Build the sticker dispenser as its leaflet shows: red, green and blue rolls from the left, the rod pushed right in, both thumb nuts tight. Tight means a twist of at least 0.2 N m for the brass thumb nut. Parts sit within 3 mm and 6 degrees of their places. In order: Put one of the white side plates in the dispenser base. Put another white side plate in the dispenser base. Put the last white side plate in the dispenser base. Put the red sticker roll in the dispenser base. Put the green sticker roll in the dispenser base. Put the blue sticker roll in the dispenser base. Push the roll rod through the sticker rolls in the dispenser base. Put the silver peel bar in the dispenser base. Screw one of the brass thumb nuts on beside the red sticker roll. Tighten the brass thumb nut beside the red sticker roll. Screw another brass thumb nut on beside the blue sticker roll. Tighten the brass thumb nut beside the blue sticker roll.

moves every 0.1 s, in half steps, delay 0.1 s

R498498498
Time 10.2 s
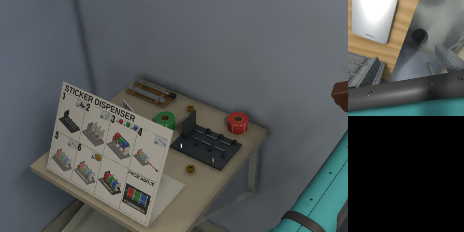C541 R593695418500600500400500505110

B502502499
B506507496
B511514492
B517521488
B523528484
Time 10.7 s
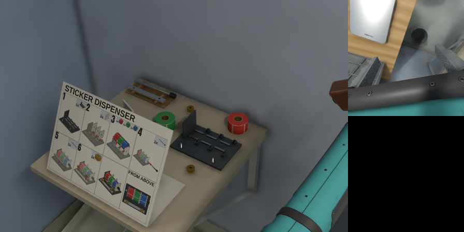C541 R592695420500600500400500506110

B529534481
B534540478
B538545475
B542549472
B545551470
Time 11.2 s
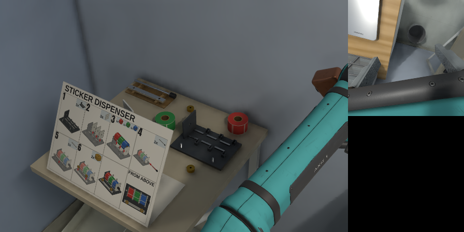C541 R582695431500600500401500514110

B547553469
B547555468
B548556468
B547556469
B546554469
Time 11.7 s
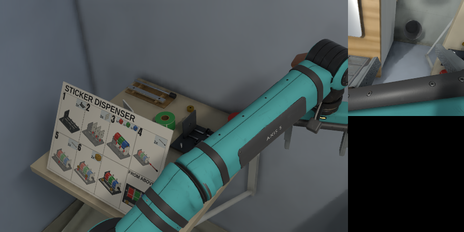C541 R570695447500600500403500525110

B544551470
B542548472
B538544475
B533539478
B528534481
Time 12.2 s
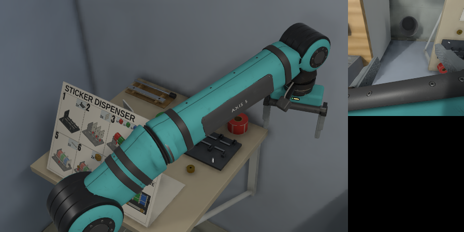C541 R560695463500600500406500534110

B523528484
B518521488
B512513493
B505506497
hold
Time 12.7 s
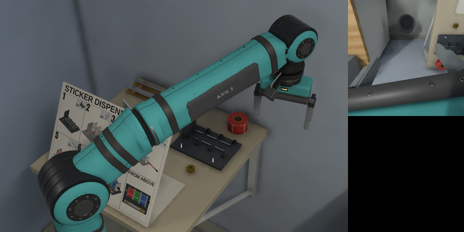C541 R557695471500600500408500539110

hold
hold
hold
hold
hold
R490502507500498500460
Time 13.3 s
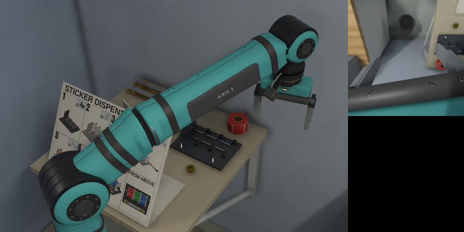C541 R557695470500600500408500539110

R478508516500496500460
R460518534502490499460
R439528551502486499460
R417540574504480500464
R401550590504478501500
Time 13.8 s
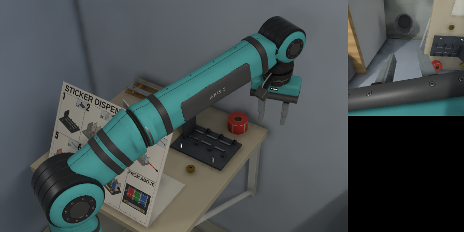C541 R550699476500600500406500533032

R390556600504474501500
R386560603506472500500
R383560605506472501500
R384560606506472501500
R384560607506472501500
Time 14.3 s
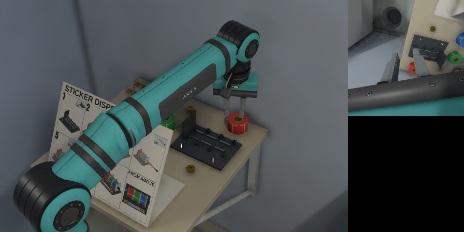C541 R528711497500600503401499515028

R384560607506472501500
R383560606506472502500
R382562606506472502500
R383562606506472502500
R383562607506472503500
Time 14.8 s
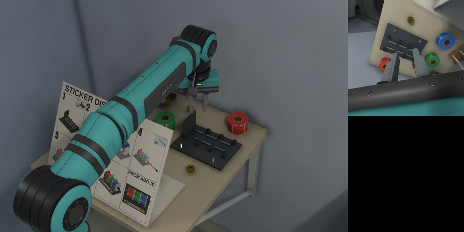C541 R505724519499600505400499495028

R383560606506472503500
R384560606506472501500
R383560607508472502500
R383562607508472502500
R384562608508472503500
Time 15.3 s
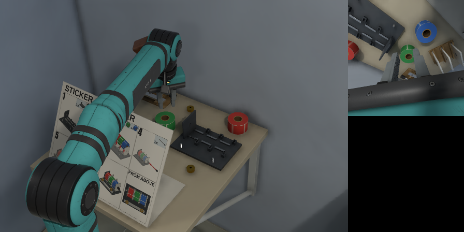C541 R481737542497600508403499475028

R383562606506472502500
R385560605505474503500
R388560601505474503500
R400554592506476501500
R414546578504478500500
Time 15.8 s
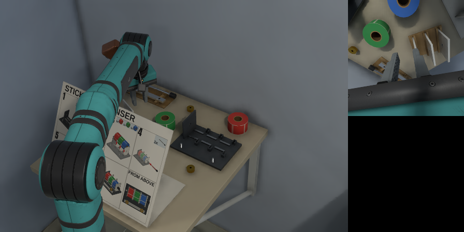C541 R458750563494599510410499457028

R437530558504484501500
R458520539503490502500
R478510521
hold
hold
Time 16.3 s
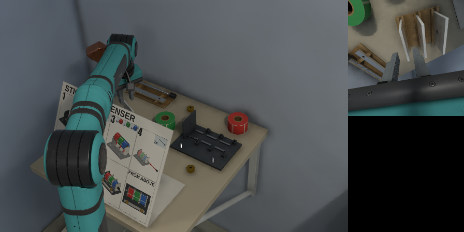C541 R447756573493599512414500449028

hold
hold
hold
R500496497
R501494496
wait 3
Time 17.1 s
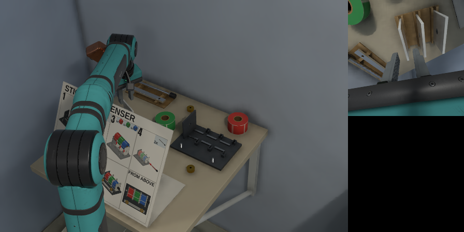C541 R447756574493599512414500449028

hold
R504506495
R504518493501500498500
R504536493
R502548494
R503548497
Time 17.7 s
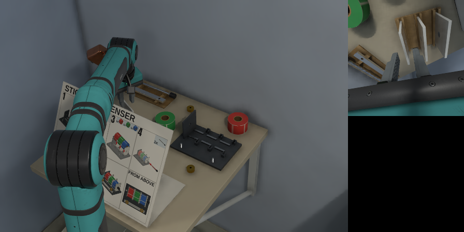C541 R447760573493599512414501449028

R501540498
R501522498
R500510497
hold
hold
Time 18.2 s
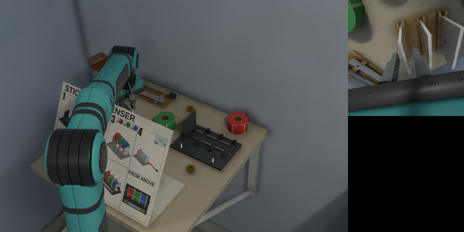C541 R447767573493599512414501449028

hold
R501496498500500500472
hold
hold
hold
hold
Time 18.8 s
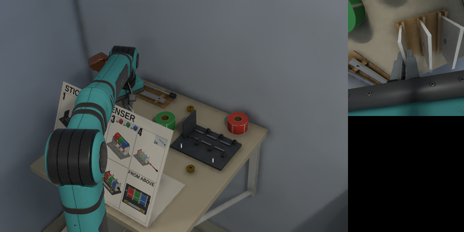C541 R447766573493599512414501449005

hold
R500486497
R501472496
R505450494500508500500
R514434493500518500500
R529424488497540500500
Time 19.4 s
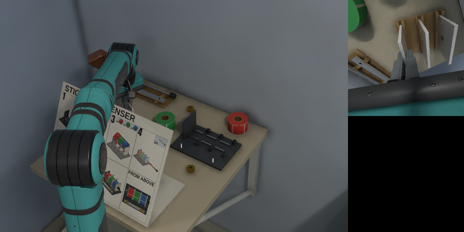C541 R447762573494599512413501450005

R543422481496560499500
R556424476494576501500
R562424471496582500500
R569424470496584498500
R578426463496584499500
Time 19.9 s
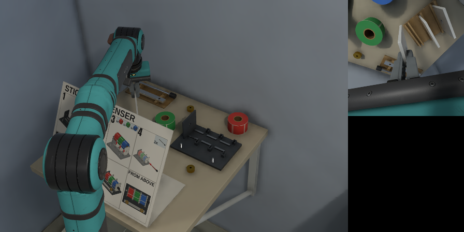C541 R457747569498599511400499494005

R599434455496578497500
R622446444498570498500
R641464437500554498500
R652480430503540497500
R658496428505530494500
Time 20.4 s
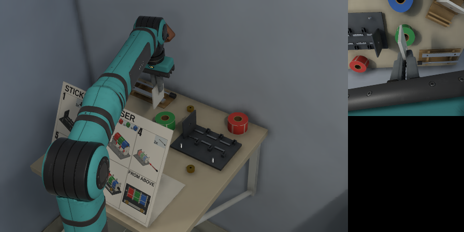C541 R477736560503600509409499541005

R655512428506526493500
R639548438508520493500
R612584452509516492500
R572608470511508491500
R537610485511504491500
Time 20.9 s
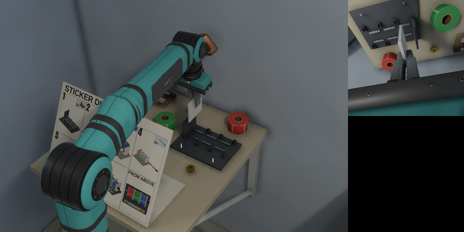C541 R508744547508599513419499558005

R513588494508500492500
R503562497506500493500
R499534498
hold
hold
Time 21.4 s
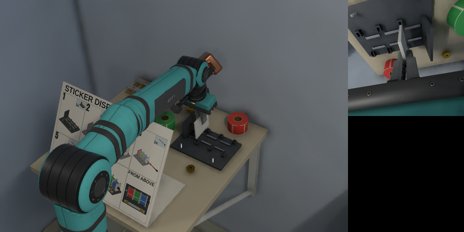C541 R511759546513597518419500559005

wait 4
R497498499
hold
hold
R499504498
R500510496
R500514496
R500514496502500499500
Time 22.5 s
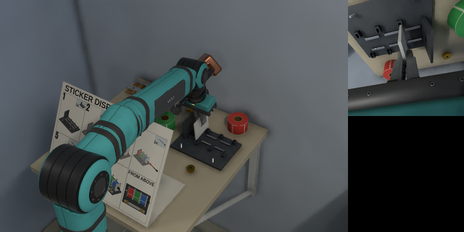C541 R511760546513597518419500559005

hold
hold
hold
hold
R497498497
R495500493499500503500
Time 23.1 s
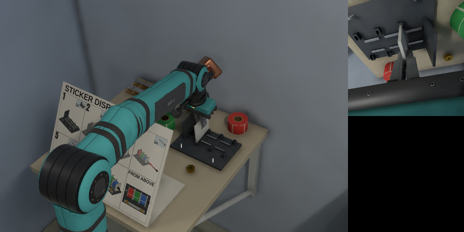C541 R511762545514597519419500559005

R496502495495500504500
R500504500490500508500
R501508502486500509500
R501512502488500509500
R501514502492500506500
